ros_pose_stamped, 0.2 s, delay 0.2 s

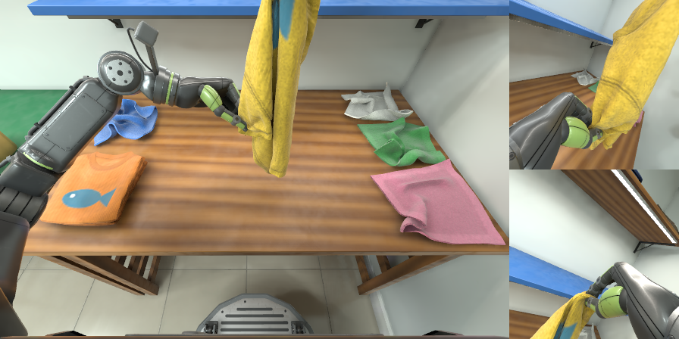R 447 -61 463, 68 -6 -73, 70 -25 67, 0, tips 17 38 125, 22 52 126, 8 51 126, -13 47 121, -28 49 109. L 438 18 210, -49 -70 -52, -82 57 0, 0, tips 15 -38 125, 21 -51 126, 4 -47 125, -12 -46 122, -28 -85 110. Base. Head 0 52. Camera 97 1 489, 62 0 -78, 0 -100 0
right_pose: {position: {x: 0.4466, y: -0.0611, z: 0.4635}, orientation: {x: 0.741, y: 0.561, z: 0.272, w: 0.248}}
right_gripper: {position: 0.0000}
right_thumb: {thumb_x: 0.0167, thumb_y: 0.0384, thumb_z: 0.1248}
right_index: {index_x: 0.0219, index_y: 0.0521, index_z: 0.1262}
right_middle: {middle_x: 0.0084, middle_y: 0.0513, middle_z: 0.1258}
right_ring: {ring_x: -0.0127, ring_y: 0.0467, ring_z: 0.1212}
right_little: {little_x: -0.0275, little_y: 0.0488, little_z: 0.1093}
left_pose: {position: {x: 0.4385, y: 0.0179, z: 0.2100}, orientation: {x: 0.405, y: -0.773, z: 0.224, w: 0.433}}
left_gripper: {position: 0.0000}
left_thumb: {thumb_x: 0.0149, thumb_y: -0.0384, thumb_z: 0.1249}
left_index: {index_x: 0.0214, index_y: -0.0513, index_z: 0.1260}
left_middle: {middle_x: 0.0038, middle_y: -0.0473, middle_z: 0.1246}
left_ring: {ring_x: -0.0122, ring_y: -0.0464, ring_z: 0.1218}
left_little: {little_x: -0.0277, little_y: -0.0850, little_z: 0.1104}
base: {forward: 0.0000, left: 0.0000, turn_left: 0.000}
head: {pan: -0.001, tilt: 0.899}

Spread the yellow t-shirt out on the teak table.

right_pose: {position: {x: 0.4469, y: -0.0633, z: 0.4635}, orientation: {x: 0.741, y: 0.561, z: 0.272, w: 0.248}}
right_thumb: {thumb_x: 0.0214, thumb_y: 0.0806, thumb_z: 0.1003}
right_index: {index_x: 0.0182, index_y: 0.0262, index_z: 0.1129}
right_middle: {middle_x: 0.0047, middle_y: 0.0385, middle_z: 0.1187}
right_ring: {ring_x: -0.0127, ring_y: 0.0466, ring_z: 0.1212}
right_little: {little_x: -0.0274, little_y: 0.0487, little_z: 0.1093}
left_pose: {position: {x: 0.4407, y: 0.0236, z: 0.2137}, orientation: {x: 0.405, y: -0.778, z: 0.224, w: 0.425}}
left_thumb: {thumb_x: 0.0210, thumb_y: -0.0805, thumb_z: 0.0998}
left_index: {index_x: 0.0182, index_y: -0.0246, index_z: 0.1120}
left_middle: {middle_x: 0.0056, middle_y: -0.0373, middle_z: 0.1185}
left_ring: {ring_x: -0.0124, ring_y: -0.0470, ring_z: 0.1220}
left_little: {little_x: -0.0279, little_y: -0.0885, little_z: 0.1090}
base: {forward: 0.0000, left: 0.0001, turn_left: 0.000}
head: {pan: 0.001, tilt: 0.899}
